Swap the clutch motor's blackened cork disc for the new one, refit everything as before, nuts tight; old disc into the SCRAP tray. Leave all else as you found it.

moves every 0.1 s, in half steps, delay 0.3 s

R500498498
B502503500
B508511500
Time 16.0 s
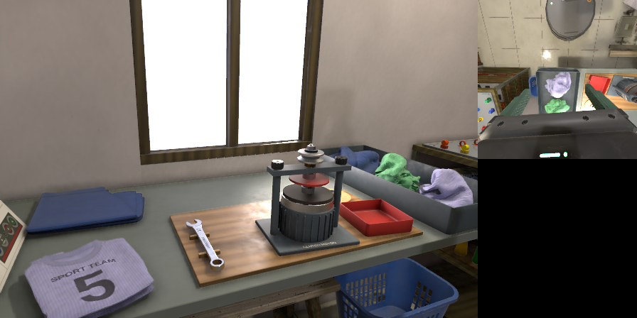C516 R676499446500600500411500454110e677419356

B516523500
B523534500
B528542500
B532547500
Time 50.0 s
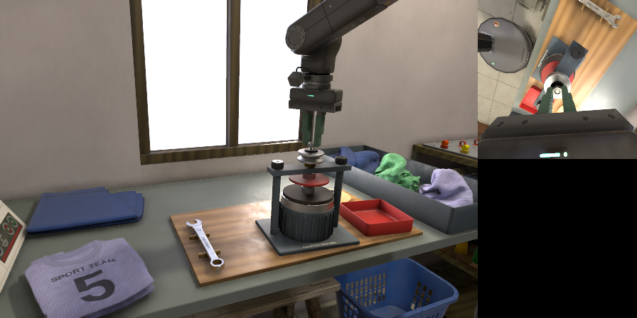C516 R541544440500600501410500544017e584431378

R502498498500396500500
R502498498500398500500
R502498498500398500500
R502498498500396500500
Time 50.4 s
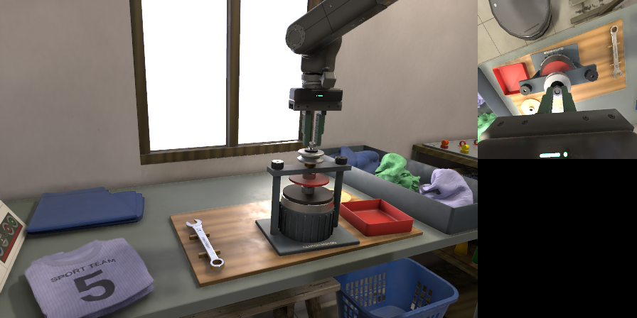C516 R541544440500600500403500477017e584431378

R502496498500396500500
R502496498500398500500
R502498498500398500500
R502498498500396500500
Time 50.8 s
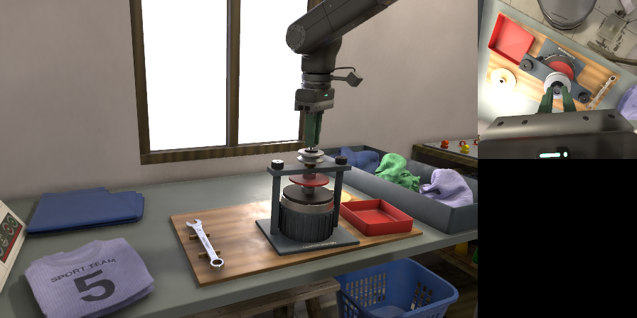C516 R541543440500600500456500410017e584431378

R502498498500396500500
R502498498500398500500
R502498498500398500500
R502498498500396500500
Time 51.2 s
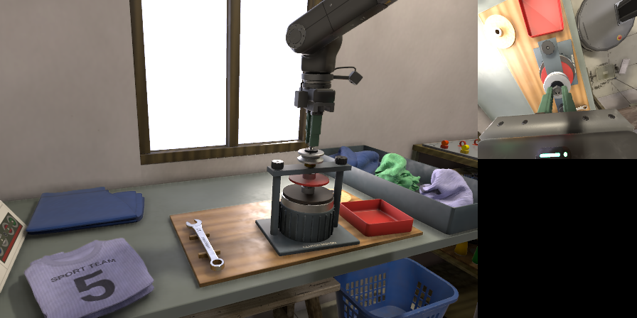C516 R541543440500600500532500405017e585431378

R502498498500396500500
R502496498500398500500
R502496498500398500500
R502498498500396500500
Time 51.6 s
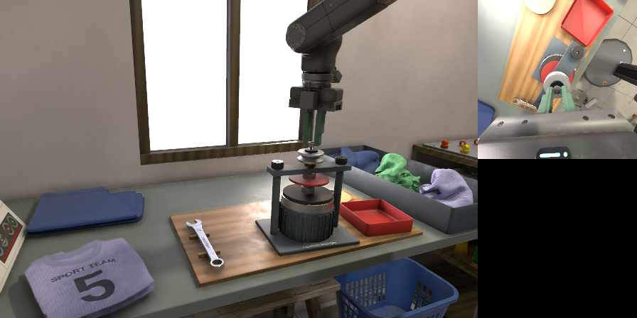C516 R541543440500600500589500455017e585431378

R500498500500400500500
R500498500500412500500
R502498498500430500500
R502498498500460500500
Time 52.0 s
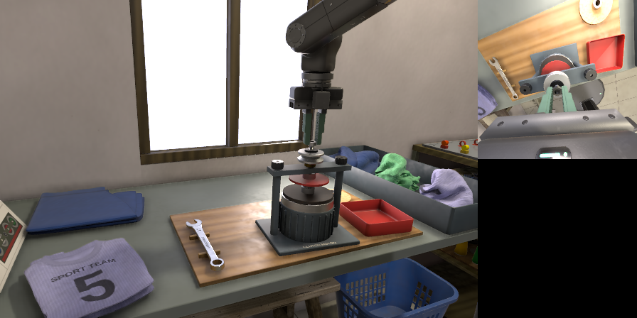C516 R541543440500600500598500522017e585431377

R502498498
hold
hold
R504480502500504502500
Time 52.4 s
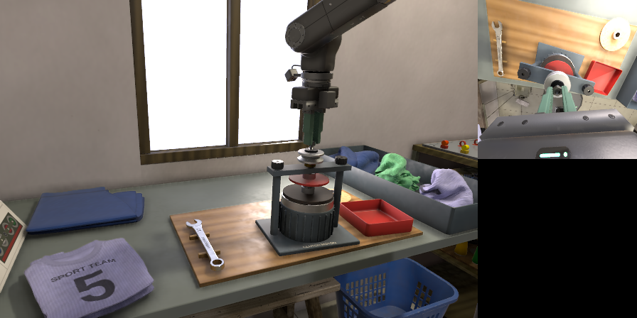C516 R541543440501600500580500560017e584431377

R505466508500512502500
R512476525500526500500
R519502546500542500500
R525530564500556500500
R529550570500564500500
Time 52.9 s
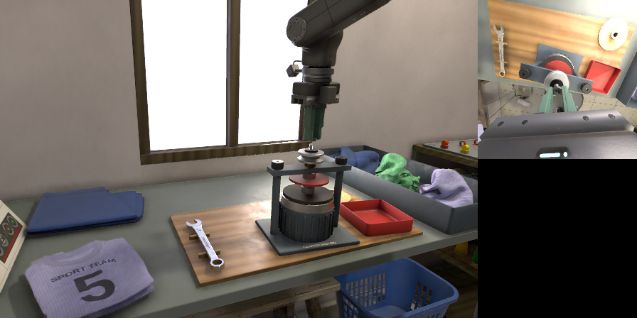C516 R542538441500600500584500554017e586430378

R527562570500568500500
R527570566502568500500
R526574560502566500500
R522578554502564500500
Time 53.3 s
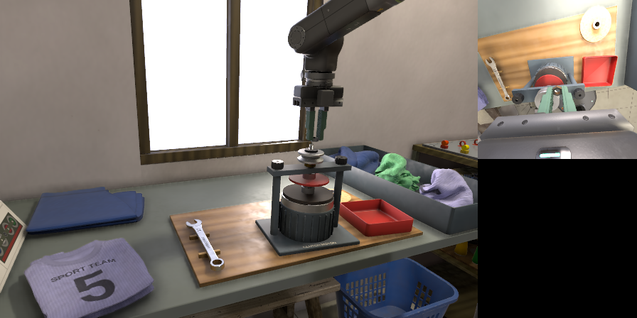C516 R547546455500600499599500514017e583438390

R521582548500564500500
R519586544500562500500
R517590537502562500500
R512592531502560500500
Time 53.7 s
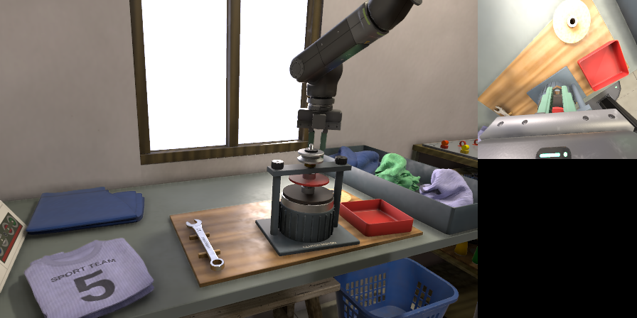C516 R552561467500600500595500470017e581446400

R508592523500558500500
R507590513500552500500
R504574504502536500500
R502552500502518500500
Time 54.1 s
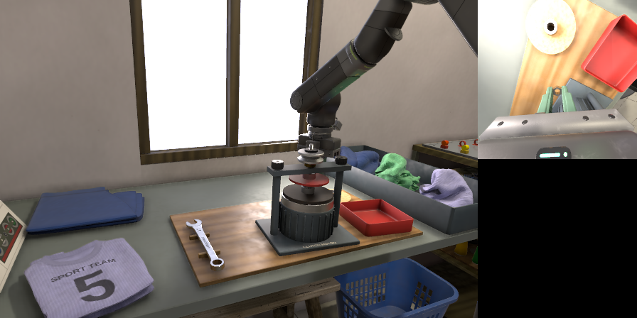C516 R555581476500600500571500430017e577459413

R500532500
R500520498
R500510498500500500500
hold
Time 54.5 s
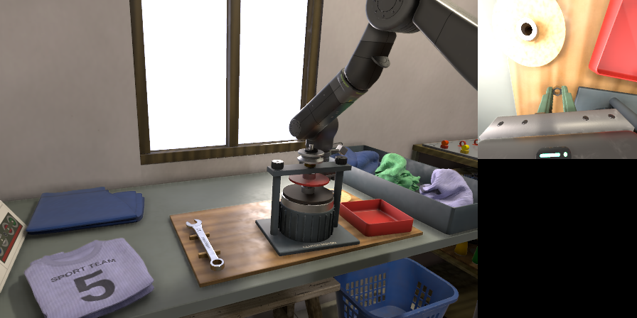C516 R556599478500600500548500412017e574471420

hold
hold
hold
hold
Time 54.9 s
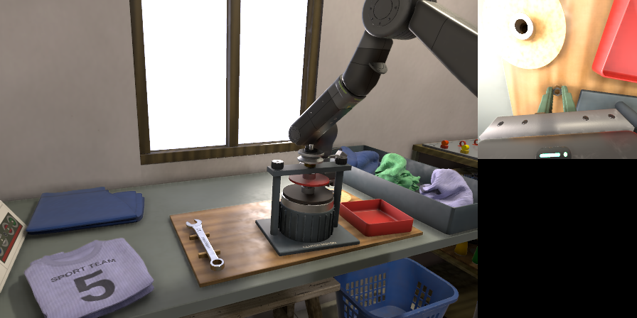C516 R556601478500600500548500412017e573472420

hold
hold
R500498498500500500514
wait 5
R500472498500504500500
R500444498500512500540
R500418496500526500540
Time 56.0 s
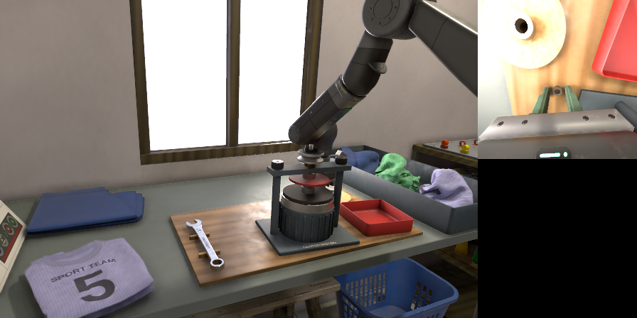C516 R555601478500600500548500412031e573472420

R500404494500540500540
R497398490500546500540
R495398484500546500533
R493398479500544500500
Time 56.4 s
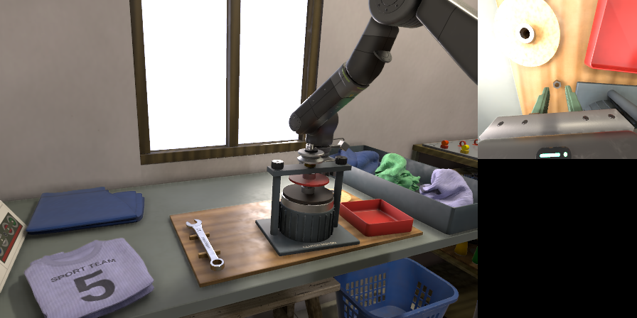C516 R555588478500600500535500406037e577462414

R492398473500544500500
R490402467500542500500
R487406461498540500500
R483410453498540500500
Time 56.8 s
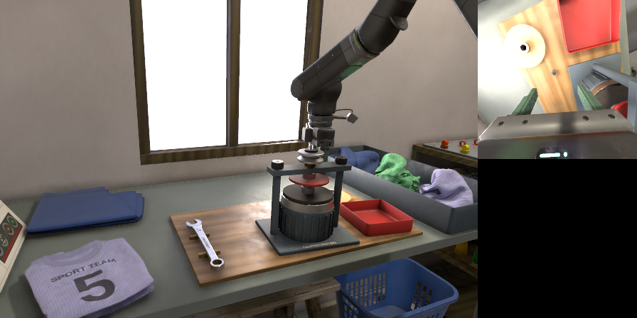C516 R554565474500600500501500400081e581448404

R480416444500538500500
R477424434500536500500
R473434426500534500500
R470456418500530500500
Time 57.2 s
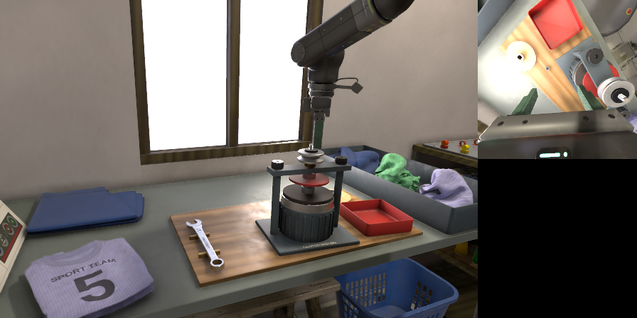C516 R551545465500600500470500405081e585437391

R470482414498528500500
R477518432498528500500
R485548455500526500500
R492572477500516500500
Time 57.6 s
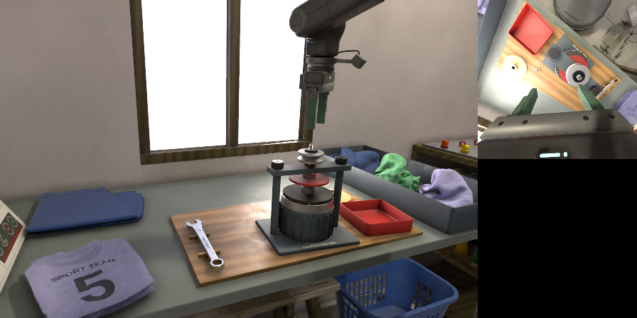C516 R544533448500600501447501415081e588430378

R499578492
R502560498
R502534498500500502460
R502512498500500502460
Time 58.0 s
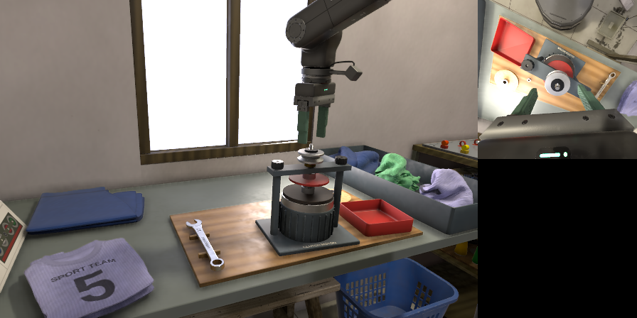C516 R541545440501600500435501424081e583433379

R504502498500500500460
hold
R502498500500500500460
R500498500500500500490
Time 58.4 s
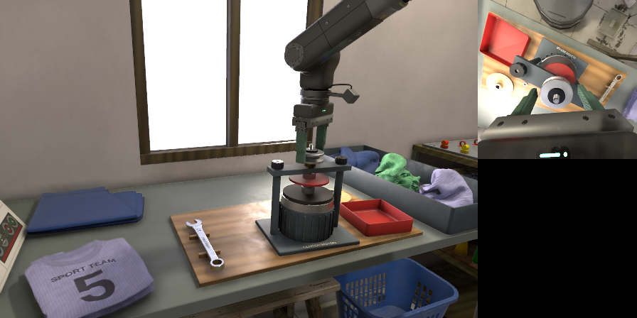C516 R541552440500600500435500424073e581434381

R500498498500500500490
R502498498500500500490
hold
hold
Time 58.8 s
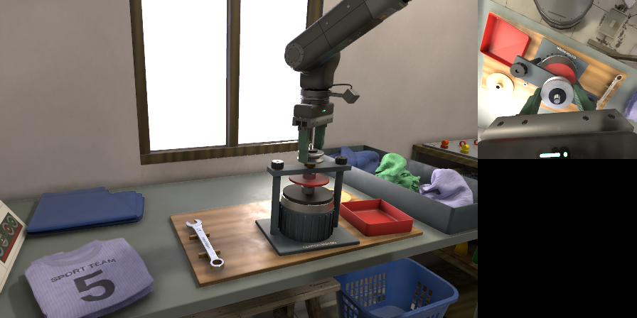C516 R541552440500600500435500424061e581434381

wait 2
R502486498
R502472498
R500460498
R500456500
R500454500
R502456500500502500500
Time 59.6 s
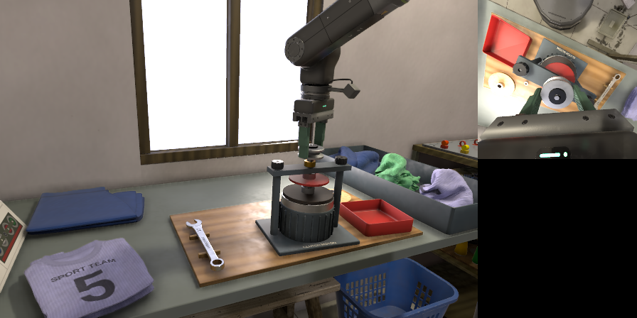C516 R541547440500600500435500424061e583432379

R501462510500510500500
R498470524500522500500
R495488544500534500500
R491508562500544500500
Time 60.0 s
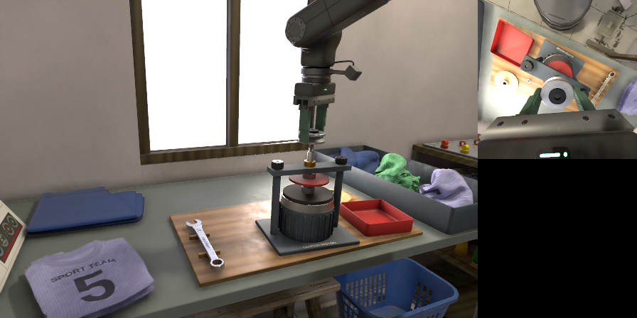C516 R541538441500600500432500426061e586430377

R489528571500552502500
R489540571502554502500
R491546564502550500500
R494548554500546500500
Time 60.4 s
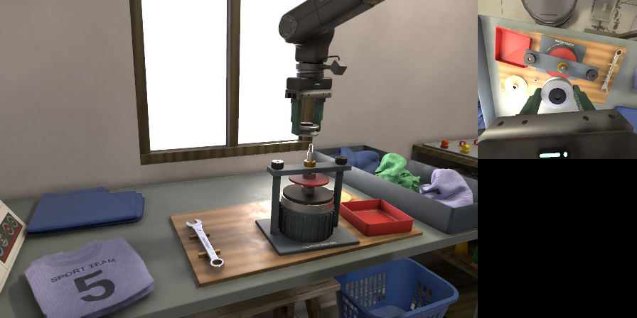C516 R539540453500600499412500452061e582436385

R495548546500542500500
R495548540502538500500
R495546536502536500500
R496546532502534500500
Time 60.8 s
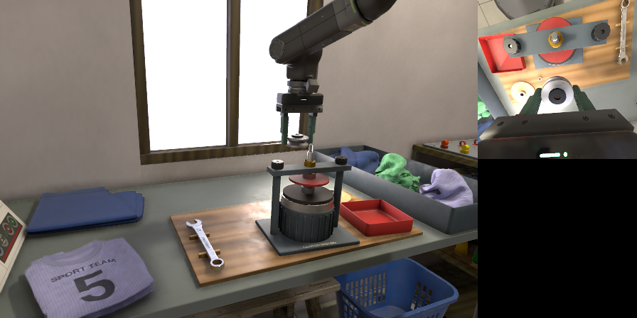C516 R537551466500600499401500486061e576446396

R496548526500532500500
R498548524500532502500
R498548522502530502500
R499548518500530500500
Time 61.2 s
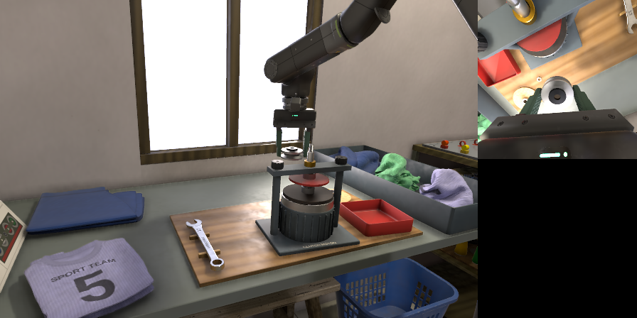C516 R535561473501600500400501509061e573452402

R499546514500530500500
R499546514500528500500
R499548510502528500500
R499548508502528500500
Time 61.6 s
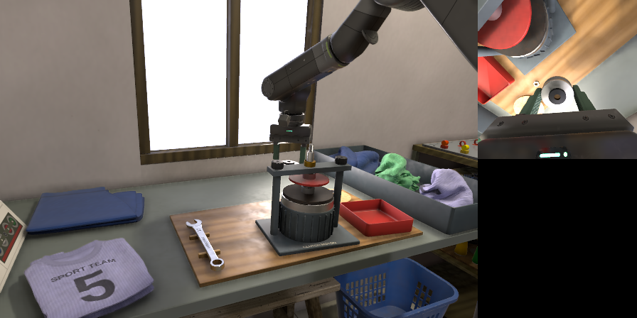C516 R535574478500600500406500535061e569462410

R500546506500526500500
R502548506500526500500
R502548504500526500500
R500546502500526500500
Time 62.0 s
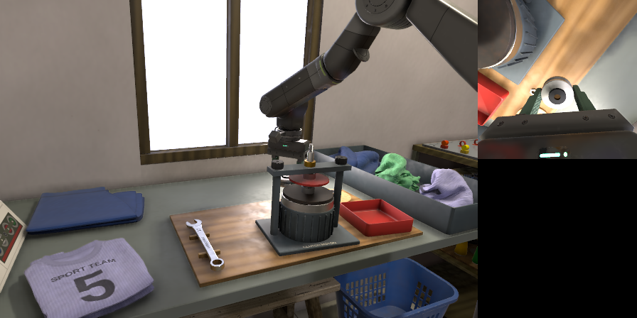C516 R534585480500600500416500554061e566470414

R500542500500518502500
R502536498502508502500
R502526498
R502518496500500500500
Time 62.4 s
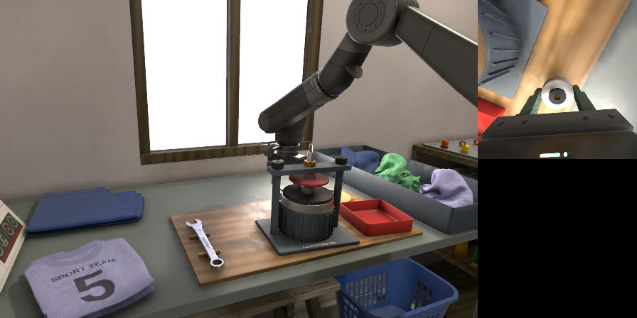C516 R534596481500600500427500568061e564477417

R502508498
hold
hold
hold
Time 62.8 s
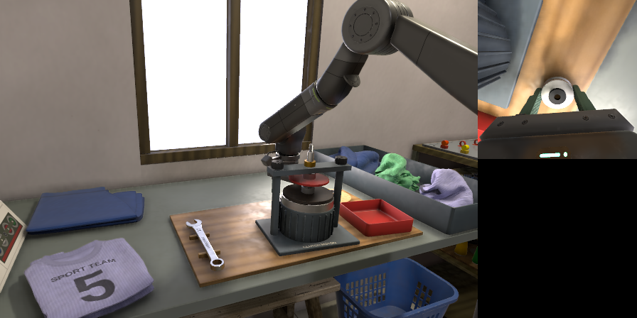C516 R534601481500600500428500569061e563480418

R500498498500500500521
hold
hold
hold
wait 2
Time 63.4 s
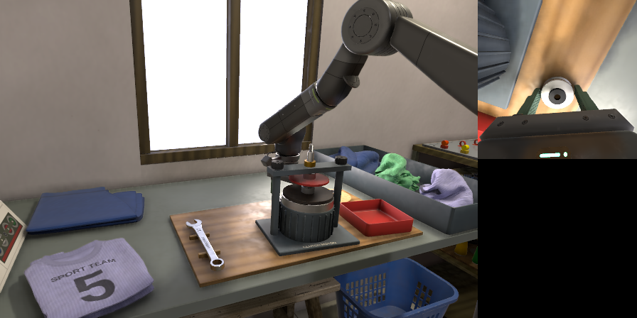C516 R534601481500600500428500569082e563480418

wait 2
R502488498
R502474498
R502460500
R500448498500504500460
R500428496500522500500
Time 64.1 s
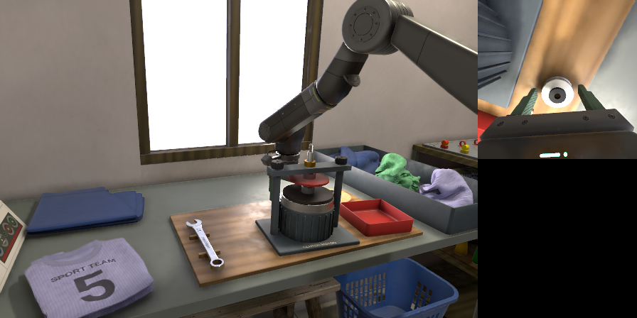C516 R534599481500600500428500569082e563480418

R499410492500542500500
R497402484500550500500
R494404475500550500500
R492408467500548500500
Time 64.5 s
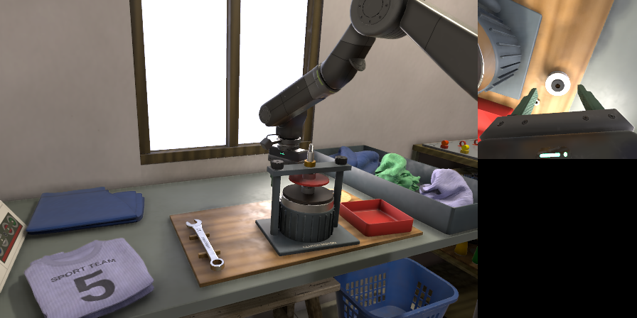C516 R534586481500600500436500577069e566472415

R491412457500546500500
R486418445500546500500
R482424439500544500500
R481434430498542500500
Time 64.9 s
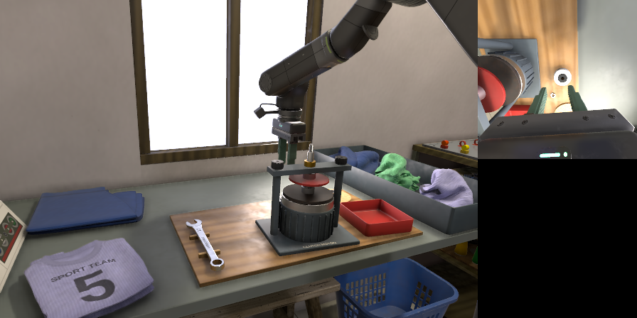C516 R532563473500600500473500596042e570456404

R480446422498540500500
R478458414500538500500
R477468410500538500500
R477486408500536500500
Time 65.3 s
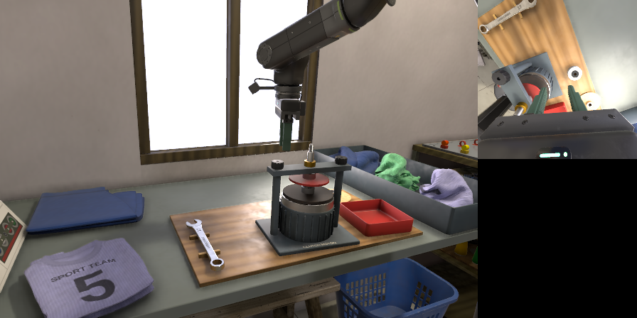C516 R528549458500600500505500600042e573444391

R476502412498534500500
R485518437498528500500
R493526465500522500500
R499520486500512500500
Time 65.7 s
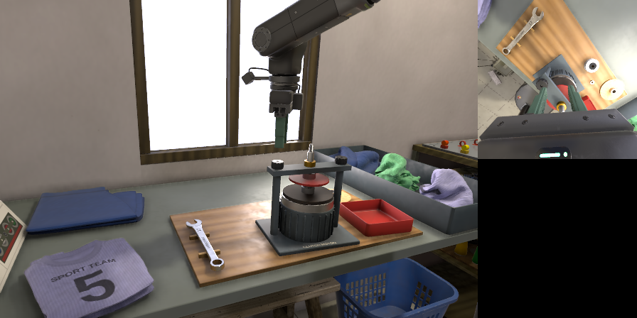C516 R522545439500600500533500595042e573437379

hold
R502498498
hold
R502500498
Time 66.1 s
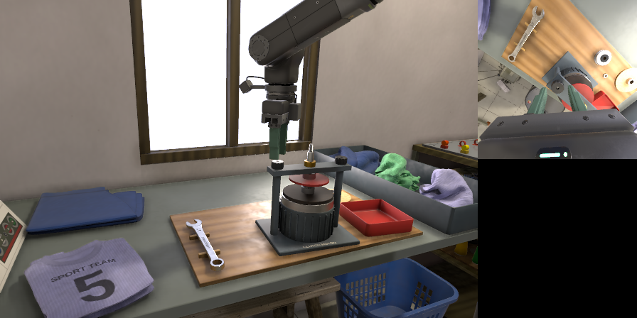C516 R521549434500600500542500591042e572438378

R502512500
R504526500
R504526500
R502520500
R502510498
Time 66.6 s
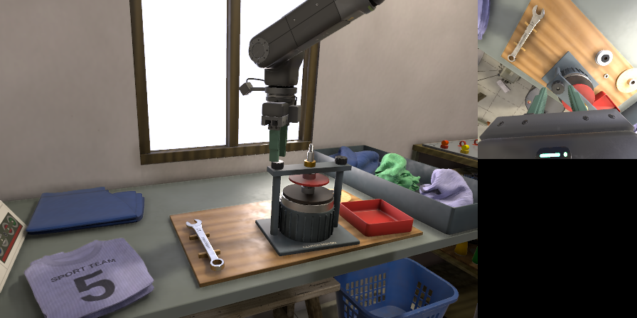C516 R521552434500600500542500591042e571439379

R502502498
hold
R502498500500500500460
R502498500500500500460
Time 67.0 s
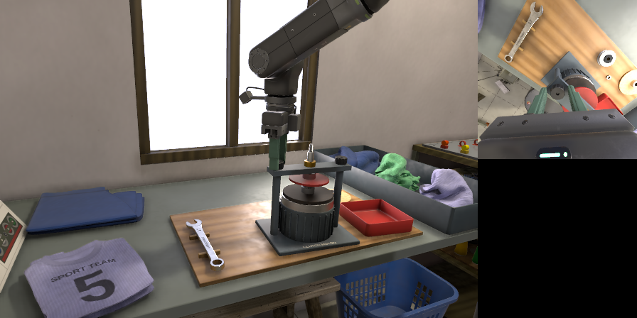C516 R521555434500600500542500591042e570440379

R502498498500500500460
hold
R502498498500500500470
R502498498
R502498498500496500500
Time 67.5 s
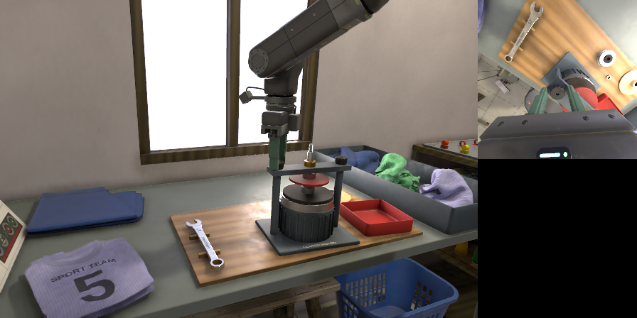C516 R521555434501600500542500591028e570440379

R502498498500470500500
R502498498500440500500
R502498498500414500500
R502498498500398500500
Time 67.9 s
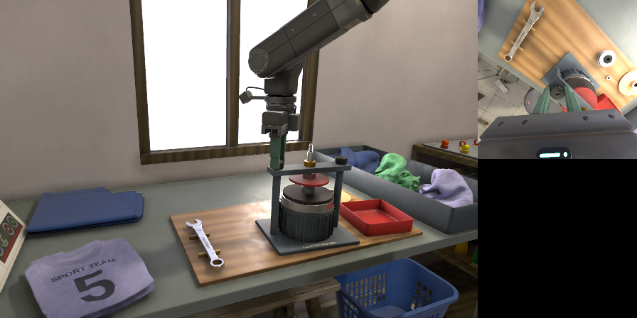C516 R521555434501600500534500594028e570440379

R502498498500392500500
R502498498498390500500
R502498498498390500500
R502498498500392500500
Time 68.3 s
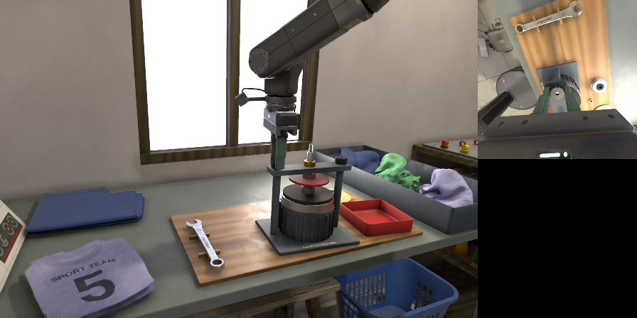C516 R521555434500600501463500593028e570440379

R502498498500392500500
R502498498500392500500
R502498498500390500500
R502498498500390500500
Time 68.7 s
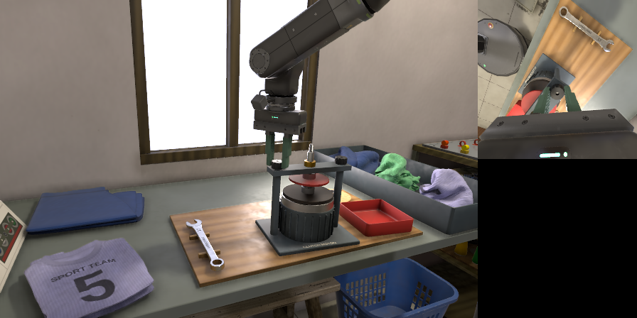C516 R521555434500600501407500535028e570440379

R502498498500392500500
R502498498500392500500
R502498498500390500500
R502498498500390500500
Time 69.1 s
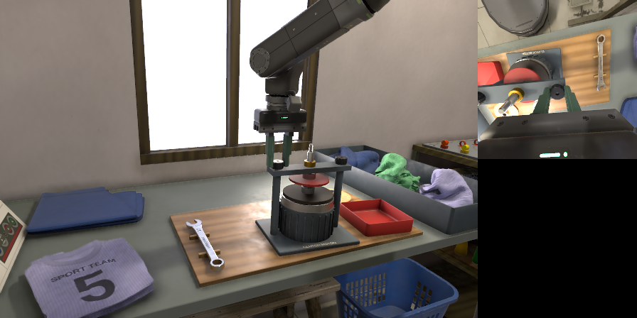C516 R521555434500600500411500455028e570440379

R500498498500392500500
R500498498500392500500
R500498498500390500500
R500498498500390500500
